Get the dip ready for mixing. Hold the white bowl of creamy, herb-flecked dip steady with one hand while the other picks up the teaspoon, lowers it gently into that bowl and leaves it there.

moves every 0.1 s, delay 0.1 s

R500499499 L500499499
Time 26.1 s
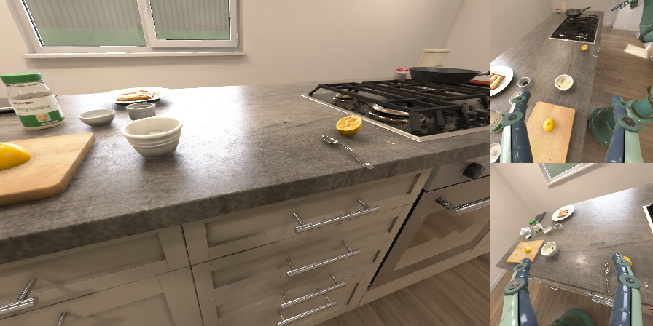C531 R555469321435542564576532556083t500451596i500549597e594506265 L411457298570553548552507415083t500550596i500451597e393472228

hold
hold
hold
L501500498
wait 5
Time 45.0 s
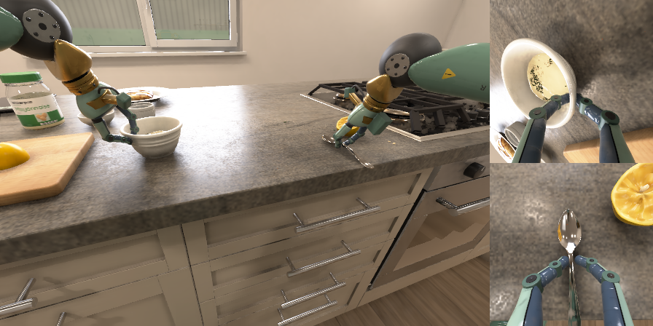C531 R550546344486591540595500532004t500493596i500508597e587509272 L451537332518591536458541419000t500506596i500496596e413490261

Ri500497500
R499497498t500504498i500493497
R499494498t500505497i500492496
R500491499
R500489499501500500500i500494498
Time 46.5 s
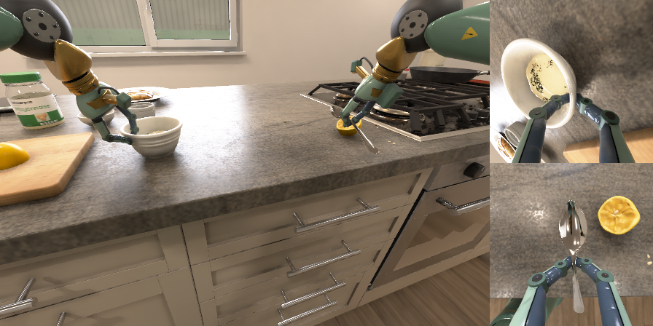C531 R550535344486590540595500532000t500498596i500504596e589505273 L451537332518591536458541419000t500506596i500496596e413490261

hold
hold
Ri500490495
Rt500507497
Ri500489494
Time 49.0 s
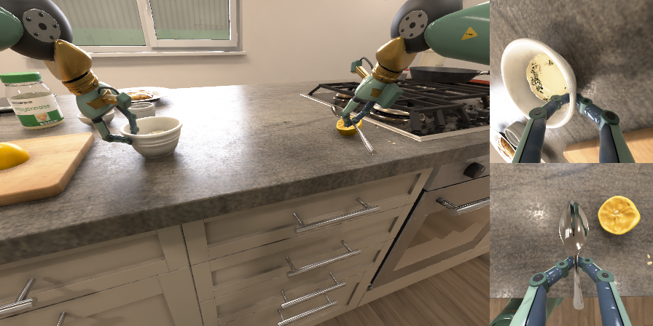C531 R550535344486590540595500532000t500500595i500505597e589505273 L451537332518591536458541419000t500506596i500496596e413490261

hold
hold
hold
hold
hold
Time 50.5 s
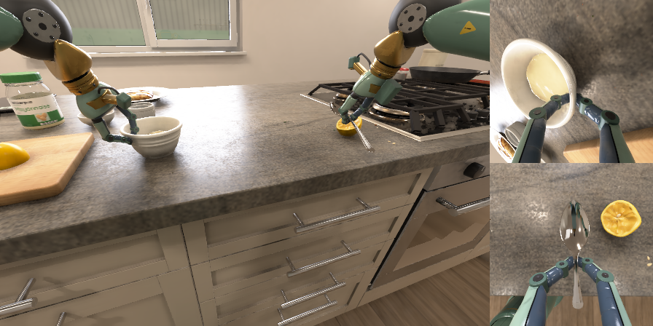C531 R548533344485591540594500535000t500500595i500505597e588505275 L451537332518591536458541419000t500506596i500496596e413490261

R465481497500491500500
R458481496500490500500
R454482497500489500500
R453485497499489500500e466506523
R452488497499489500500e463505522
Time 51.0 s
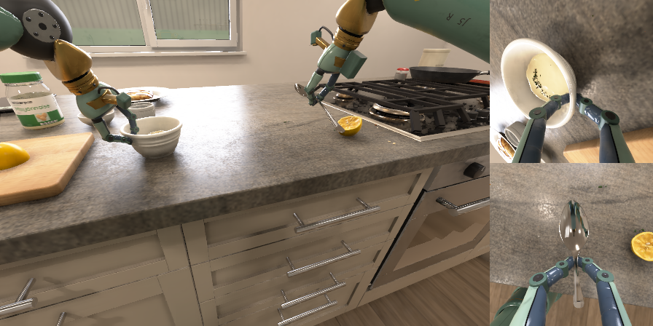C531 R528523343479591537586500550000t500500595i500505597e578506284 L451537332518591536458541419000t500506596i500496596e413490261

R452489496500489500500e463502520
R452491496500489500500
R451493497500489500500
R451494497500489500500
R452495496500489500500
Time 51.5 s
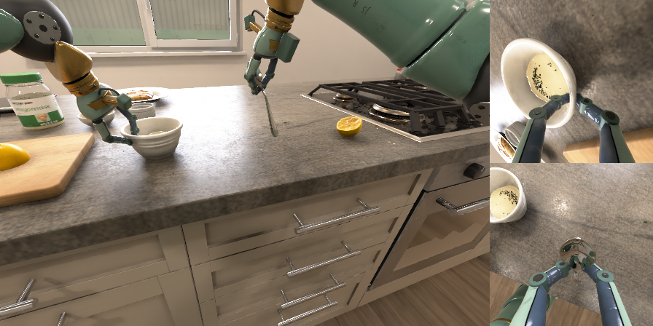C531 R502519342472591531574500567000t500500595i500505597e559507295 L451537332518591536458541419000t500506596i500496596e413491261

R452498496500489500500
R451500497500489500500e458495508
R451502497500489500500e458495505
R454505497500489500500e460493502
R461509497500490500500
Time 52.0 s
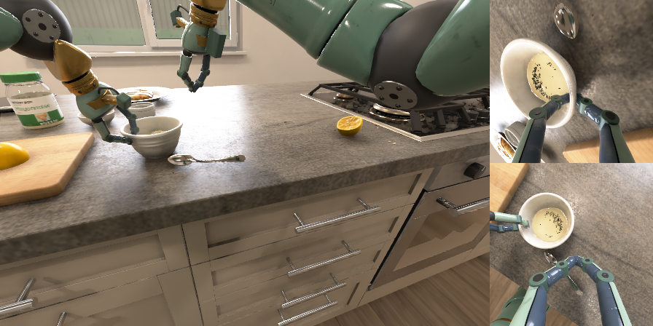C531 R475518341467591524558500581000t500500595i500505597e538504300 L451537332518591536458541419000t500506596i500496596e413490261

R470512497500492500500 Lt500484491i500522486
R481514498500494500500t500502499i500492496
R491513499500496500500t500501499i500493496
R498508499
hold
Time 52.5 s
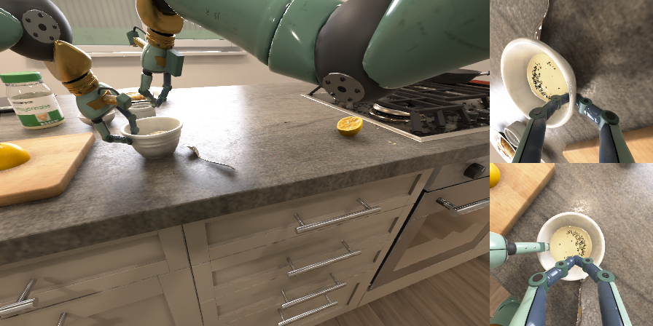C531 R461525341465592519547500588000t500499595i500505598e527503299 L451537332518591536458541419000t500506596i500496597e413491261

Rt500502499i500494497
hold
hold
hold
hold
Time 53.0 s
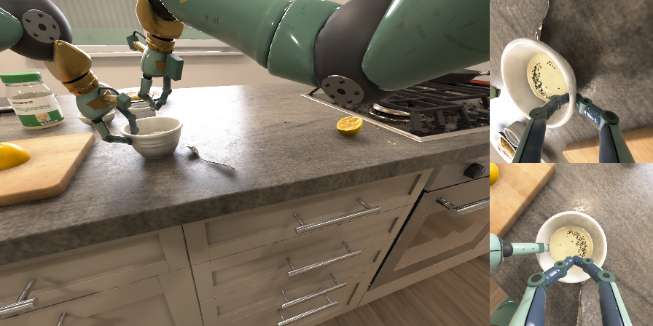C531 R460526341465592519546500589000t500498595i500505597e527503299 L451537332518591536458541419000t500506596i500496597e413490261

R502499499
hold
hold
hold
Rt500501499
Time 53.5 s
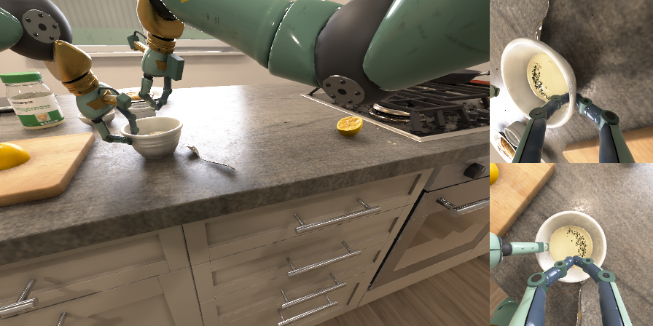C531 R461526341465592519546500589000t500498595i500505597e527503299 L451537332518591536458541419000t500506596i500496597e413490261

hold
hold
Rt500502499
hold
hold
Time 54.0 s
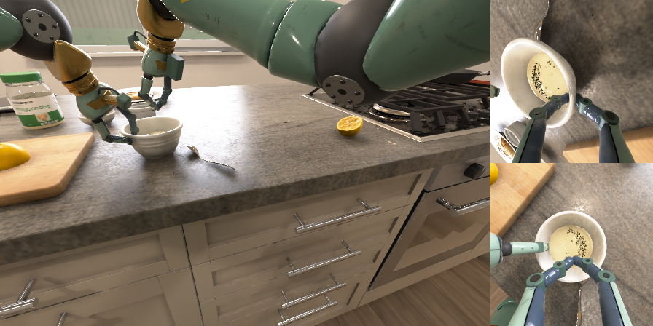C531 R461526341465592519546500589000t500498595i500505597e527503299 L451537332518591536458541419000t500506596i500496597e413490261

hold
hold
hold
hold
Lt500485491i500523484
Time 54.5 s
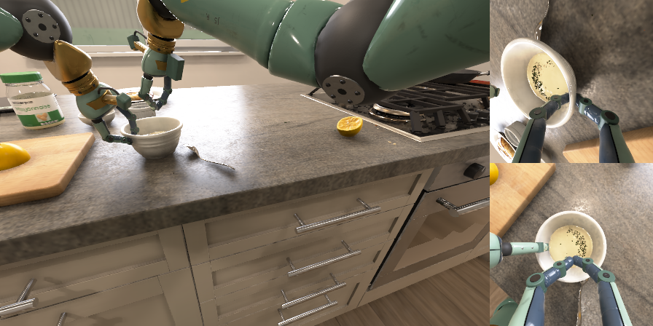C531 R461526341465592519546500589000t500498595i500505597e527503299 L451537332518591536458541419000t500506596i500496597e413490261

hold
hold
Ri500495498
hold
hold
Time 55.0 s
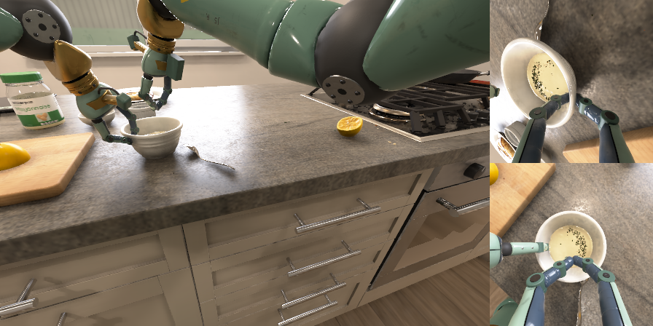C531 R461526341465592519546500589000t500498595i500505597e527503299 L451537332518591536458541419000t500506596i500496597e413490261

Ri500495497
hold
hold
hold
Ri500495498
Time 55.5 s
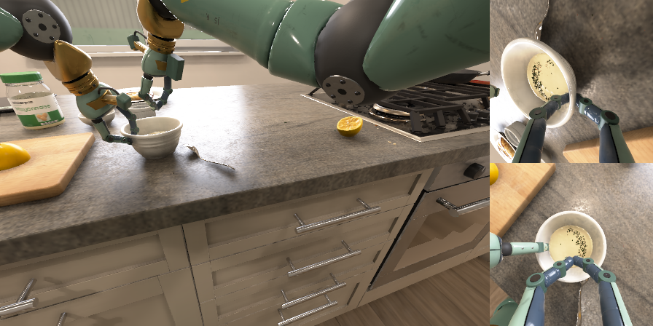C531 R461526341465592519546500589000t500498595i500505597e527503299 L451537332518591536458541419000t500506596i500496597e413490261

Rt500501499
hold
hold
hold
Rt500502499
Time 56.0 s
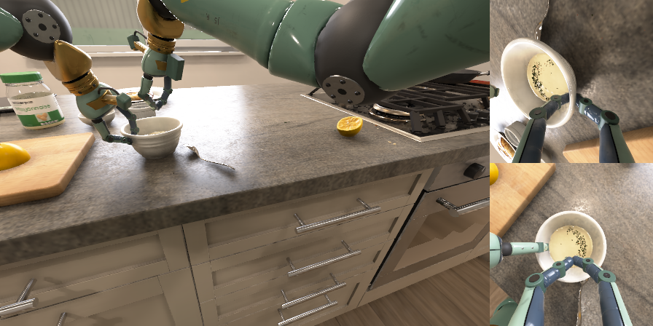C531 R461526341465592519546500589000t500497595i500505597e527503299 L451537332518591536458541419000t500506596i500496597e413490261

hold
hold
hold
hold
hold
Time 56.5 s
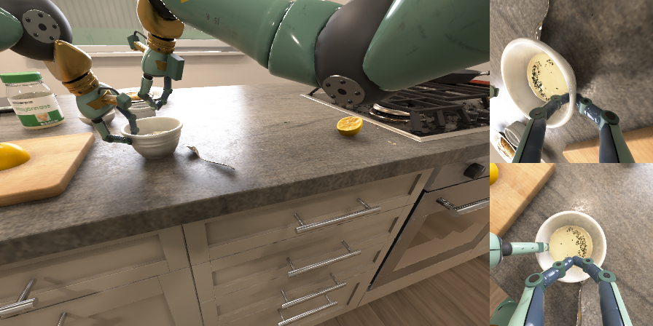C531 R461526341465592519546500589000t500497594i500505597e527503299 L451537332518591536458541419000t500506596i500496597e413490261

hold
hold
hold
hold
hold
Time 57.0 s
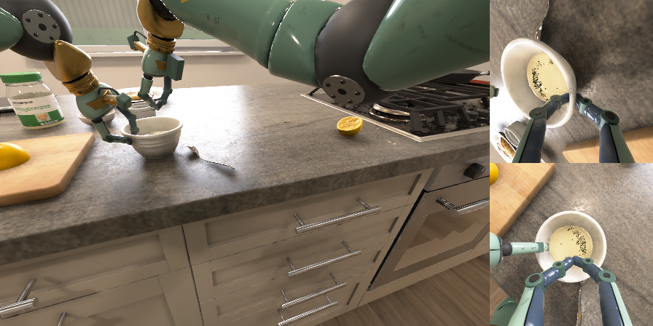C531 R461526341465592519546500589000t500497594i500505597e527503299 L451537332518591536458541419000t500506596i500496597e413490261

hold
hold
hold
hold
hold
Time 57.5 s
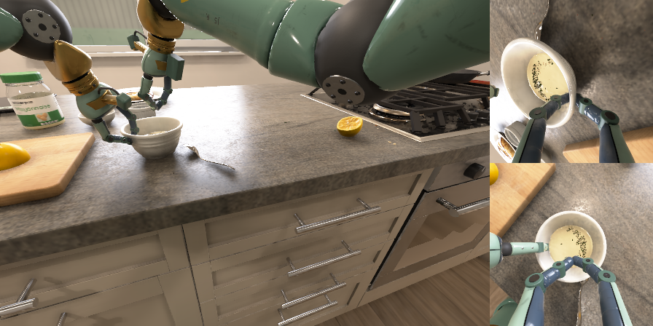C531 R461526341465592519546500589000t500497594i500505597e527503299 L451537332518591536458541419000t500506596i500496597e413490261

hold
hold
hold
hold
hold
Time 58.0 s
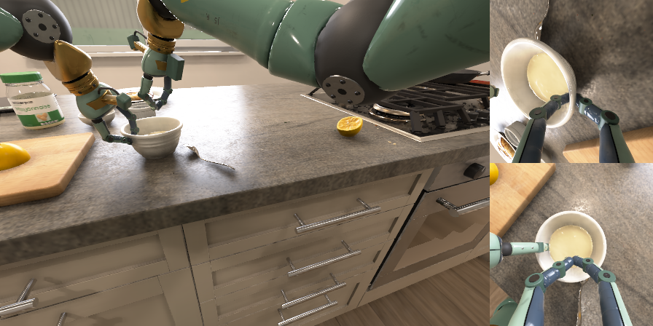C531 R461526341465592519546500589000t500497594i500505597e527503299 L451537332518591536458541419000t500506596i500496597e413490261

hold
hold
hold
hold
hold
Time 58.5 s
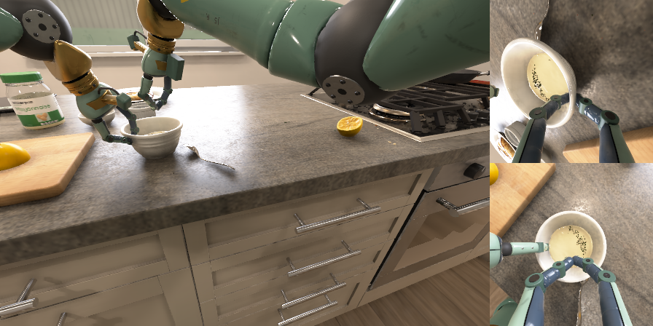C531 R461526341465592519546500589000t500497594i500505597e527503299 L451537332518591536458541419000t500506596i500496597e413490261

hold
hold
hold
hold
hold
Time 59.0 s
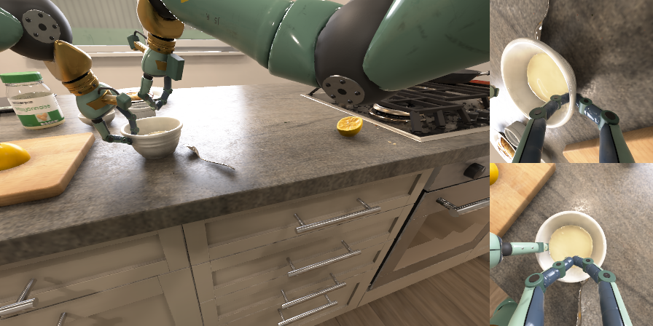C531 R461526341465592519546500589000t500497594i500505597e527503299 L451537332518591536458541419000t500506596i500496597e413490261

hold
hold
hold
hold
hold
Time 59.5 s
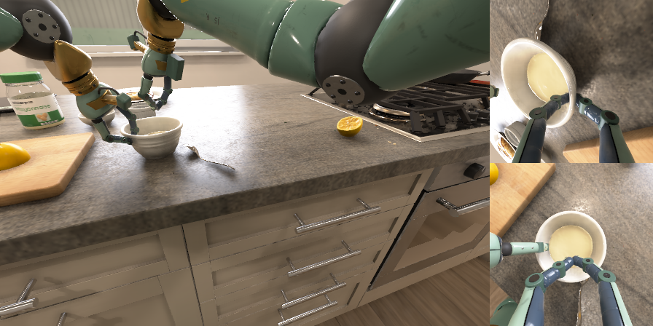C531 R461526341465592519546500589000t500497594i500505597e527503299 L451537332518591536458541419000t500506596i500496597e413490261

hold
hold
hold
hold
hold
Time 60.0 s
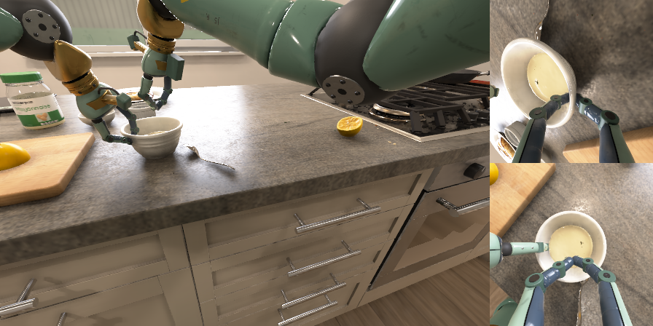C531 R461526341465592519546500589000t500497594i500505597e527503299 L451537332518591536458541419000t500506596i500496597e413490261

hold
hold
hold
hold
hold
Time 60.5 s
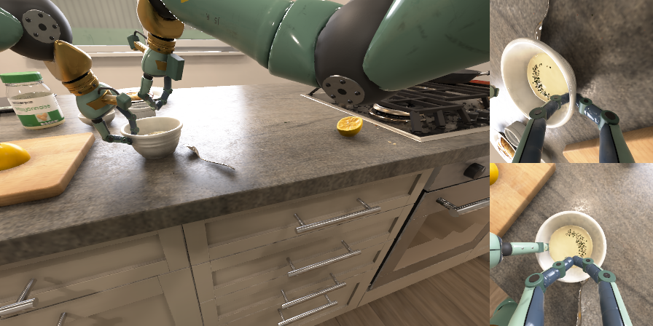C531 R461526341465592519546500589000t500497594i500505597e527503299 L451537332518591536458541419000t500506596i500496597e413490261

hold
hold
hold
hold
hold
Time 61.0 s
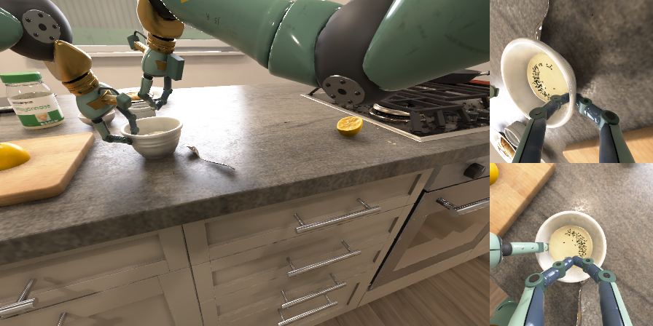C531 R461526341465592519546500589000t500497594i500505597e527503299 L451537332518591536458541419000t500506596i500496597e413490261

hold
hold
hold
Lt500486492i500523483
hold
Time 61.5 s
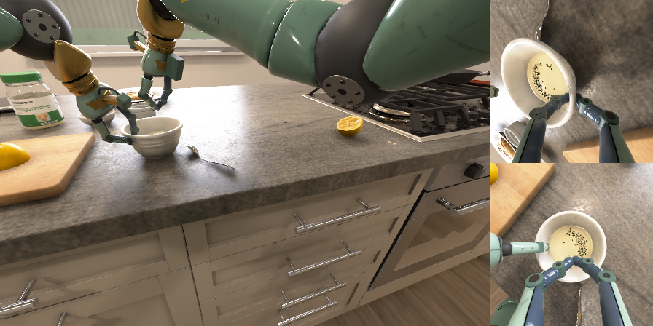C531 R461526341465592519546500589000t500497594i500505597e527503299 L451537332518591536458541419000t500506596i500496597e413490261

hold
R507499497500502499500
R514499494499504498500t500498500i500499499
R522501492498506497500t500490501i500507500
R528503491497507496500t500486502i500512501
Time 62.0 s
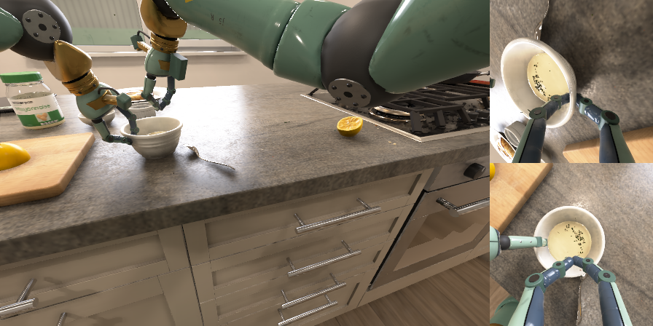C531 R463526340467592519549500587000t500497594i500505597e529504299 L451537332518591536458541419000t500506596i500496596e413491260

R529507491497508496500i500511501
R527511491497508496500
R521515492497508496500
R514518494498507496500i500501500e505510494
R508517497498505497500t500501500i500499500e500509495
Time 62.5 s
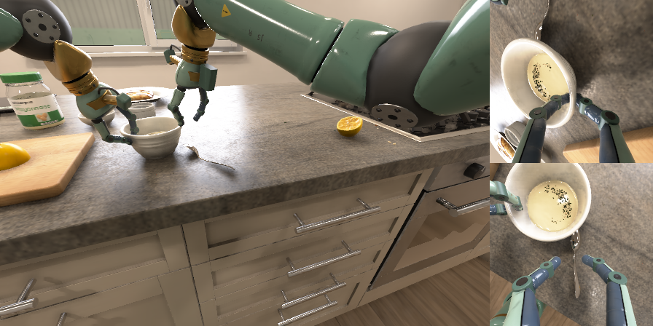C531 R477531336476595518561500579022t500483596i500517597e539509297 L451537332518591536458541419000t500506596i500496596e413491261

R503513498498504498500t500501500
hold
R501501499
hold
hold
